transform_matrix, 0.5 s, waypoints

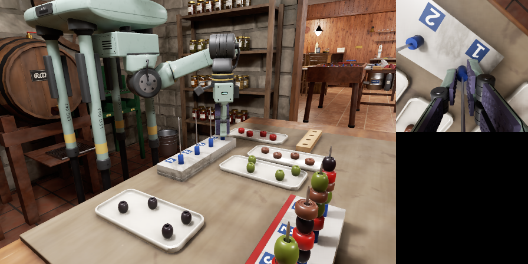R 580 -18 71, 0 0 -100, -59 81 0, 12. Base. Camera 942 -661 291, -55 78 -29, 82 57 -3
matrix: -0.808 -0.589 0.002 0.580 -0.589 0.808 0.000 -0.018 -0.002 -0.001 -1.000 0.071; gripper: 0.012
base: 0.000 0.000 0.000

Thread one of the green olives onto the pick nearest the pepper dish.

matrix: -0.808 -0.589 0.002 0.580 -0.589 0.808 0.000 -0.018 -0.001 -0.001 -1.000 0.071; gripper: 0.032
